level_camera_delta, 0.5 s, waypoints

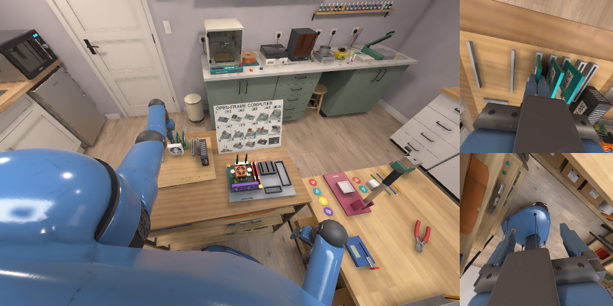R 317 748 96, 0 100 0, 82 0 -58, 94. L -368 690 663, 0 100 0, 98 0 18, 6. Base. Head 20 52. Camera 1644, 0 79 61, 100 0 0

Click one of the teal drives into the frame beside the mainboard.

R500500500 L513379496502500501494 B500500500 E499500
